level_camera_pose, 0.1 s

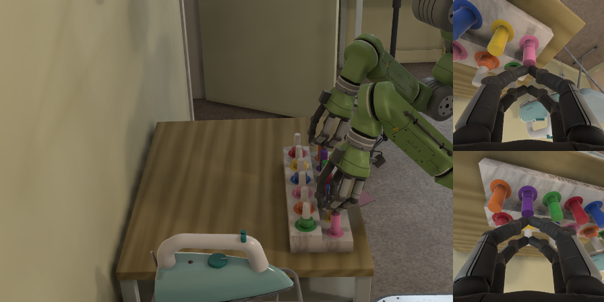R 192 831 1402, -42 90 -8, 20 0 -98, 0, tips 18 -6 146, 18 7 146, -18 6 146, -18 -7 146. L 183 835 1132, -39 90 -17, 41 0 -91, 0, tips 18 6 146, 18 -7 146, -18 -8 146, -18 5 146. Base. Camera 946, -3 52 86, 100 5 0
R548708601458590492520500402000t500500500i500500500m500500500r500500500 L546709533461590483541500409000t500500500i500500500m500500500r500500500 B500500500

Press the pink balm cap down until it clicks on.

Rt500502499i500496499m500497499r500503499 L546713533461590483540500408000t501496498i500504498m500504498r500496498
